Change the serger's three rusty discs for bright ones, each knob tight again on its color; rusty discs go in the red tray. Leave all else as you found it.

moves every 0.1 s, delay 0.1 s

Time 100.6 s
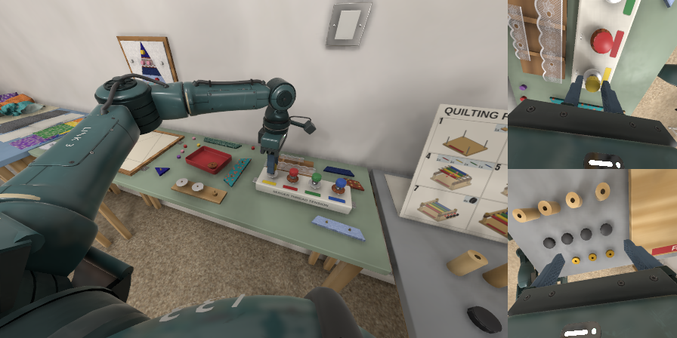C540 R636573255499600500594501465110e620514182 L516586355500600501473501404034e444532332 E521540

L500500500500443500500
L500500500499443500500
L500500500500444500500e501494499
L500500500500444500500
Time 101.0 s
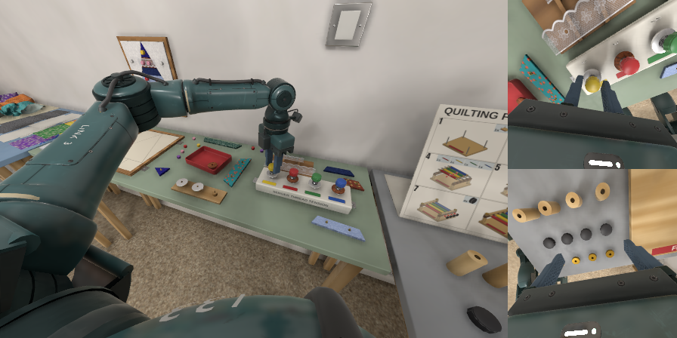C540 R636573255499600500594501465110e620514182 L516587355500600500554501416034e444530331 E521540

L500499500500444500500
L500500500500444500500e501495499
L500500500500443500500
L500500499500443500500e500493498
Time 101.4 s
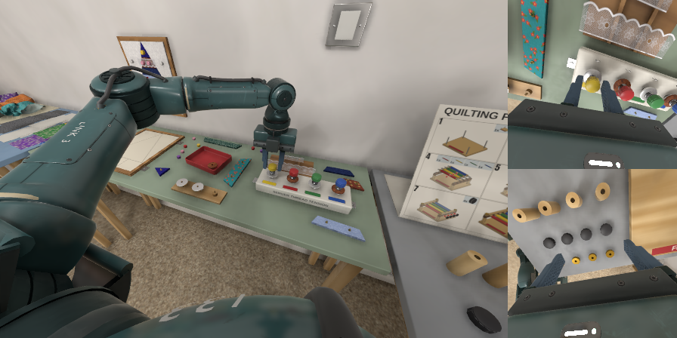C540 R636573255499600500594501465110e620514182 L516587355499600501598501482034e444528331 E521540

L500500500500444500500
L501500500500452500481
L500500500500490500500
L500500500500532499500e498500500
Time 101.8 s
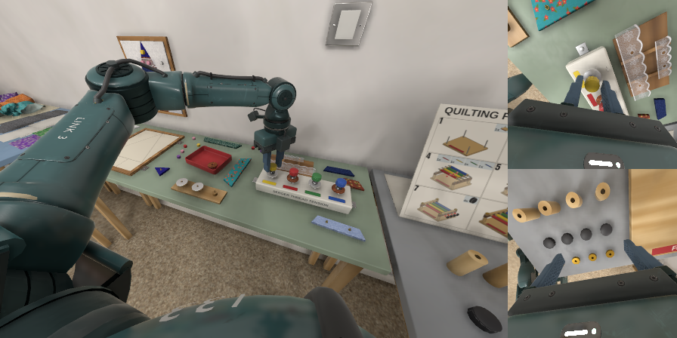C540 R636573255499600500594501465110e620514182 L516586355499600501581500558030e445525330 E521540

L500500500500552499500
L500500500500556500500
L500500500500557500500
L500500500500557500500e500504501
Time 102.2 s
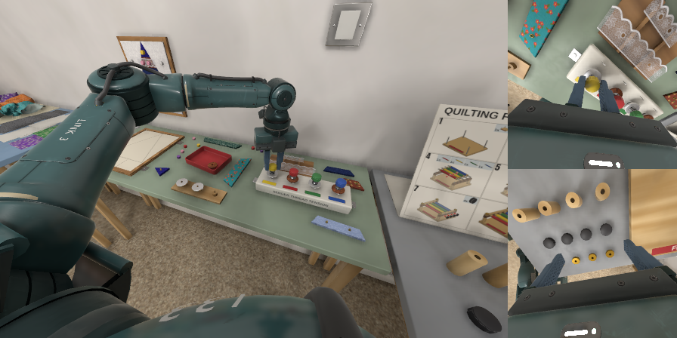C540 R636573255499600500594501465110e620514182 L516587354499600500600501501026e444527331 E521540

L500500500500556500500
L500500500500557499500
L500500500500556499500e499504501
L500500500500557500500
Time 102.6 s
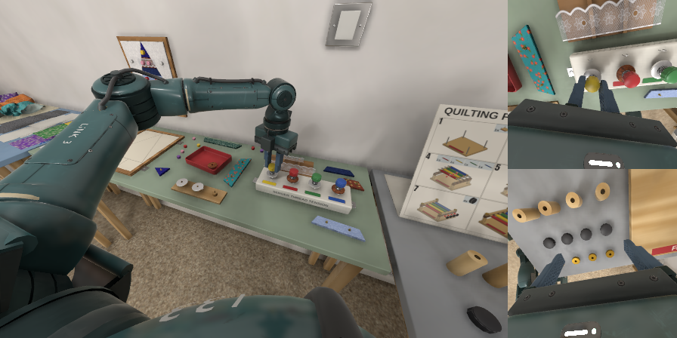C540 R636573255499600500594501465110e620514182 L516587354499600500568501426026e444530331 E521540

L500500500500556500500
L500500500500557500500e498504500
L500500501500557500500
L500500501500556500500
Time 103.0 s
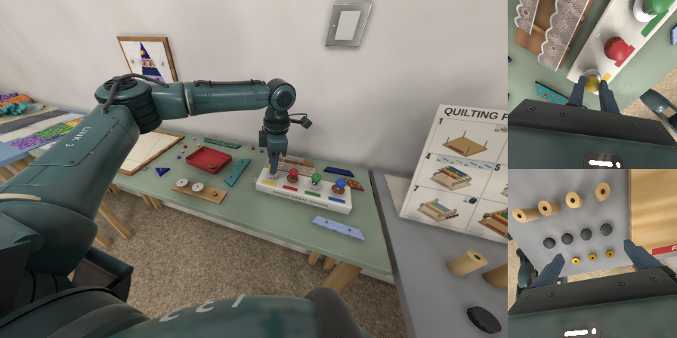C540 R636573255499600500594501465110e620514182 L516587354499600500490500400026e444531332 E521540

L500500501500556500500e499502500
L500500501500557500500
L500500501500557500500
L500500501500556500500e499502500
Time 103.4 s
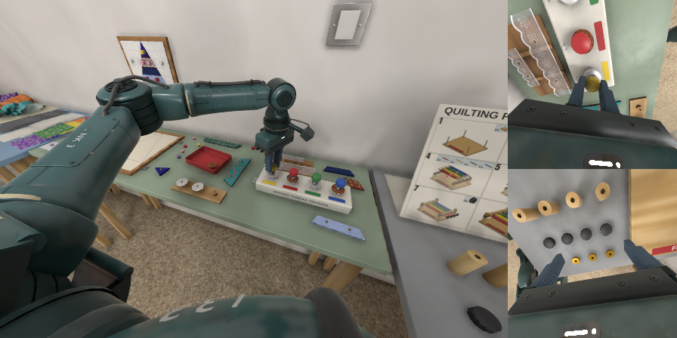C540 R636573255499600500594501465110e620514182 L516587354499600500420500440026e444533332 E521540

L500500501500557500500
L500500501500557500500
L500500501500557500500e499502500
L500500501500556500500
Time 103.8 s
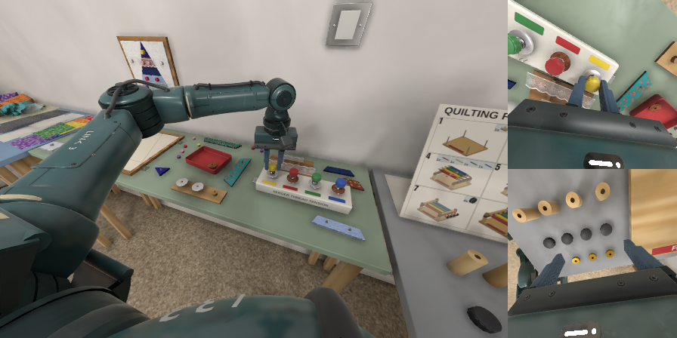C540 R636573255499600500594501465110e620514182 L516587354499600500402499520026e444534332 E521540

L500500501500557500500
L500500501500553500500e500500500
L500500501500533500500
hold
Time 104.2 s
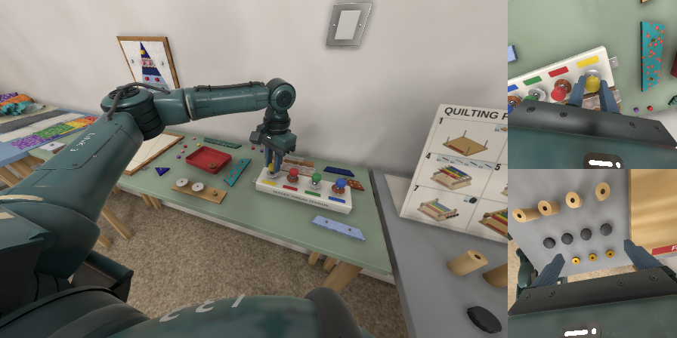C540 R636573255499600500594501465110e620514182 L516587354500600500447499585026e444535332 E521540

L500500501500502500500
hold
hold
L500500501500476500510
